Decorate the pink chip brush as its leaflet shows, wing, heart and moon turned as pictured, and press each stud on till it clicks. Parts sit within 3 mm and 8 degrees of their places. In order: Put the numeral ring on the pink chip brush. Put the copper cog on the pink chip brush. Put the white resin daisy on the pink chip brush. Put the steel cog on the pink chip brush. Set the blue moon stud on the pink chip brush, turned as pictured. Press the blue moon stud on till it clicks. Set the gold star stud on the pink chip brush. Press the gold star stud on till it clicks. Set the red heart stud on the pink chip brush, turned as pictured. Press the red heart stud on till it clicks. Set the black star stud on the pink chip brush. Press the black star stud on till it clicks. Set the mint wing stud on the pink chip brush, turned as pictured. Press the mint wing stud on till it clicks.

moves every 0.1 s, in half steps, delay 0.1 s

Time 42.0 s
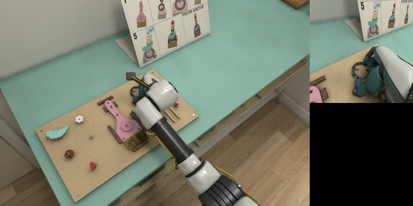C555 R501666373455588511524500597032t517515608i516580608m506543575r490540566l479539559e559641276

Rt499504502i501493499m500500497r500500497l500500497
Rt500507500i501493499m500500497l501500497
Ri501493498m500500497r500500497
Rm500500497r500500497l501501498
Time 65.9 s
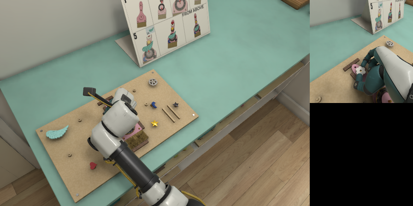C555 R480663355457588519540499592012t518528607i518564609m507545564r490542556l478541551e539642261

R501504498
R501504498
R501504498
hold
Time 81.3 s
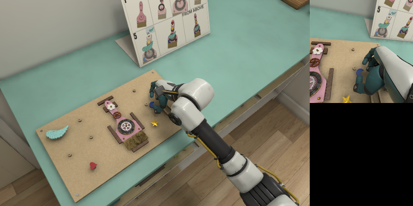C555 R515661359462592492479500598020t517523606i517571608m506543574r490540566l478539560e587642278

R501496498497506508500
hold
hold
hold
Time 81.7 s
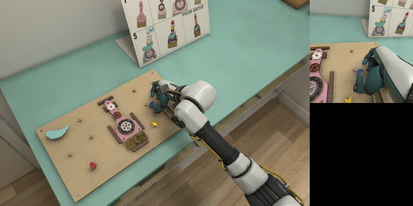C555 R515661359456589492484501599020t517523606i517571608m506543574r490540566l478539560e590642277

R499506497503500499500
R499516497
R498522496
R499518497
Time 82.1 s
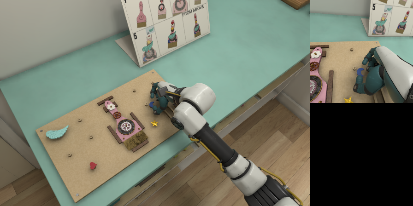C555 R515663359456590493484500599020t517523606i517571608m506543574r490540566l478539560e589642277

hold
hold
hold
Rt501512500i502488500
hold
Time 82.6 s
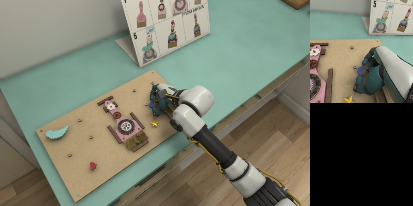C555 R515665359456590493484500599017t517525607i517569608m506543574r490540566l478539560e589643276

Ri501489500
Rt500502499i500498498
R499500497t500498497i501495496m500500499r500500499l501500499
Rt500502496i501492495m500500497r500500497l501500497
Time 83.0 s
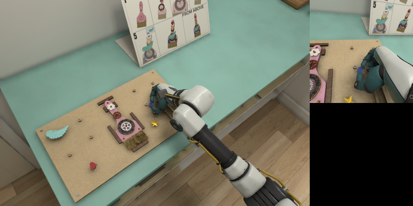C555 R515665359456590493484500599010t517529608i518564609m506543574r490540566l478539560e589643276

Rt500504496i501492496
Ri501494498m500500497r500500497
Rt500507497i502491497m500500497r500500497l501500498
Rm500500497l501500498
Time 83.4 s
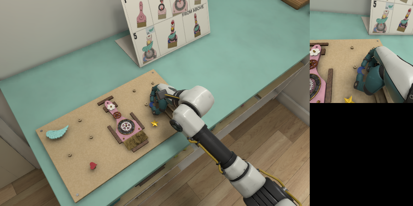C555 R515665359456590493484500599010t518528606i518564608m506544570r490540562l479539557e589643276

Ri501490496m500500497r500500497l500500498
Rm500500497r500500497l500500498
hold
R499494497m500500497r500501497l500501498
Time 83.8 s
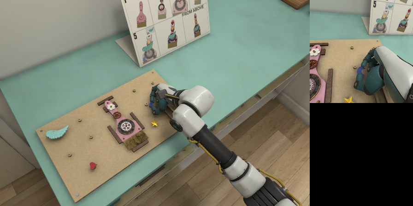C555 R515665359456590493484500599010t518528607i518564609m506544567r490540559l479540554e589643276

R499478497500498500500
R497458493
R488438478502492501500m500501498r500501499l500501498
R474430455500484500500
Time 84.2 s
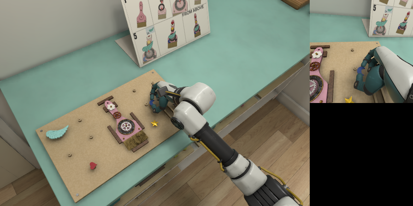C555 R514659358456589492482499598010t518528607i518564609m506544564r490541557l478541552e590642277

R457444433500474500500
R445464415500466500500t499506496m500501499r499501499
R438486407498464499500
R438496407498464499500
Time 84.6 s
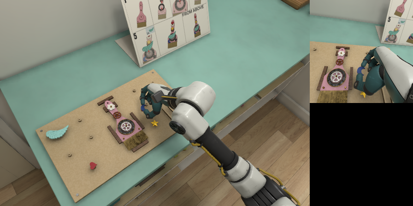C555 R504651342459590483462500592011t518528607i517564609m506545563r490542556l478541551e585644275

R442512411500464500500
R450524421499468502500
R466534445499478502500
R484534473500488500500
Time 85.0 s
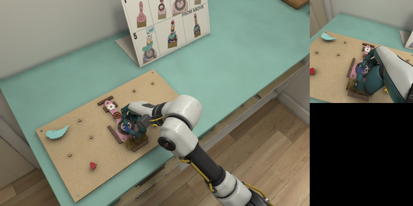C555 R494656327463589475443500582011t518528607i517564609m506545563r490542556l478541551e578650268

R496522491500496500500
R499506497
hold
hold
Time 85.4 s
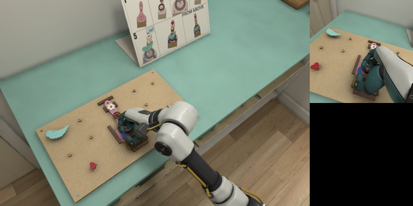C555 R494659326464589474442500581011t518528607i517564609m506545563r490542556l478541551e577651266

hold
R499498497500496500500
R499502497500486500500
R498506499500484500500
R498506499500488500500
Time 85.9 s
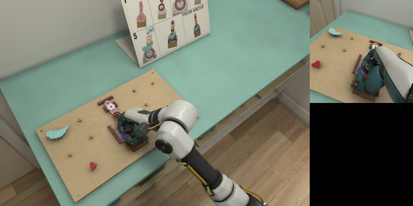C555 R494661326466589471436500577011t518528607i517564609m506545563r490542556l478541551e578650268

R499506497
R501504498
R501506498
R499496497t498505497i502490495r500501500
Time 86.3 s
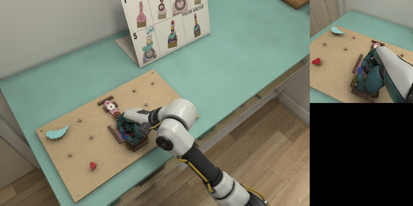C555 R494661326466589471435500576011t518528607i517564609m506545563r490542556l478541551e578650268

hold
hold
hold
hold
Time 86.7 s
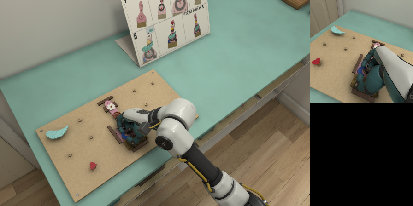C555 R494661326466589471435500576011t516528607i518564609m506545563r490543556l478541551e578650268

hold
hold
R502500497500498500500
R500502496
R500504496
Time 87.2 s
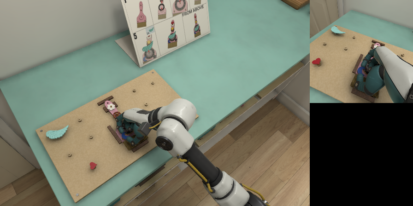C555 R494661326466589470434500575011t516528607i518564609m506545563r490543556l478541551e578650268

R499504497
hold
hold
hold
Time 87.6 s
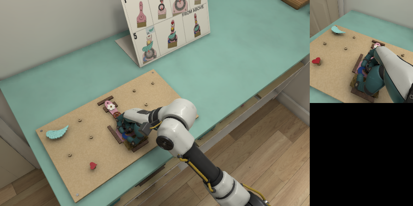C555 R494662326466589470434500575011t516528607i518564608m506545563r490543556l478541551e578650268

hold
hold
hold
R500502496
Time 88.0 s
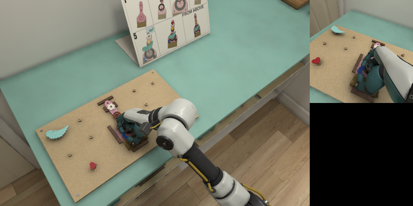C555 R494662326466589470434500575011t516528607i518563608m506545563r490543556l478541551e578650268

hold
hold
hold
R499498497
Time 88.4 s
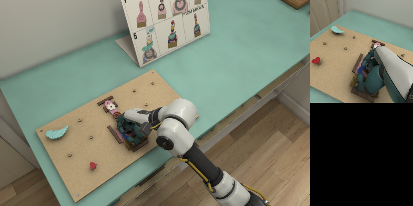C555 R494662326466589470434500575011t516528607i518563608m506545563r490543556l478541551e579650268

R500496496
hold
R500496496
R498494496
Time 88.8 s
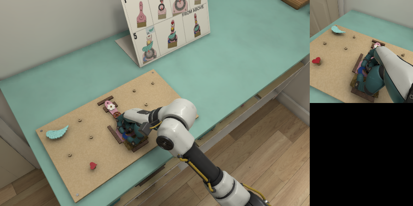C555 R494662326467589470434500575011t516528607i518563608m506545563r490543556l478541551e579650268

R498496496
R499498497
hold
R501500498
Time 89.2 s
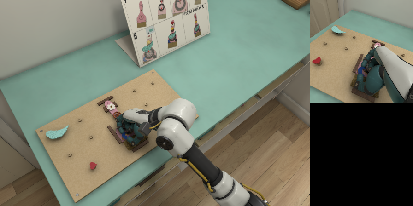C555 R494662326466589470434500575011t516528607i518564608m506545563r490543556l478541551e578650268

Rt501506496
R499500497
hold
R497496501
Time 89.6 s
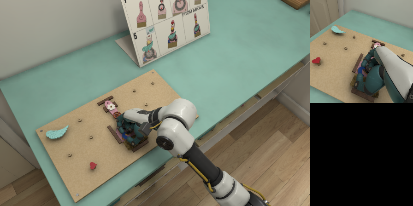C555 R494662326466589470434500575011t518528607i518564608m506545563r490543556l478541551e578650268

hold
hold
R501494498
hold
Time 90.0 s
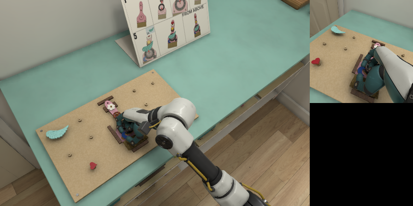C555 R494662326467589470434500575011t518528607i518564608m506545563r490543556l478541551e578649269

R502496497
R502500497
hold
R501500498
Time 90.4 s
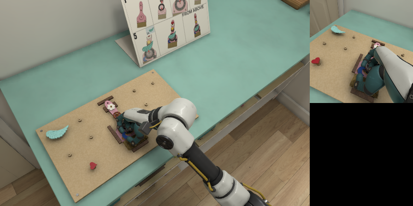C555 R494662326466589470434500575011t518528607i518564608m506545563r490543556l478541551e579649269

R499502497
R499502497
R499502497
hold
